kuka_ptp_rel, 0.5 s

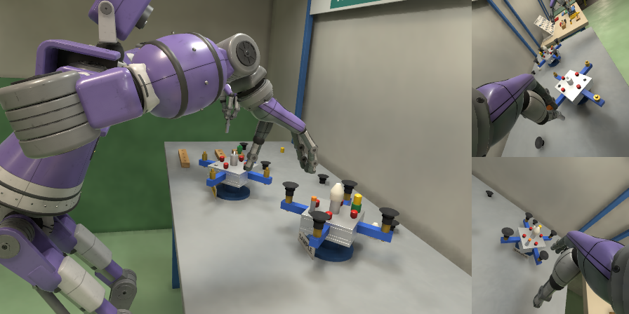R joints 107 94 -63 124 -99 72 -148, 433 -369 251, 0 0 -100, 100 0 0, 96, tips 15 -12 123, 21 106 124, 4 106 125, -13 107 122. L joints 144 72 -110 114 115 -58 -27, 454 214 228, 1 1 -100, -44 90 0, 1, tips 15 -38 124, 24 -53 125, 6 -56 126, -10 -42 56. Torso joints 419. Base. Camera 199 -972 468, 23 92 -31, 97 -22 6

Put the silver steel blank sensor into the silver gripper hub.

R: PTP_REL {A1 -0.06, A2 -0.03, A3 -0.06, A4 -0.01, A5 -0.07, A6 -0.05, A7 0.03}
L: PTP_REL {A1 -1.86, A2 -11.99, A3 0.57, A4 9.06, A5 -1.30, A6 8.09, A7 5.98}
L: GRIP(0.0)
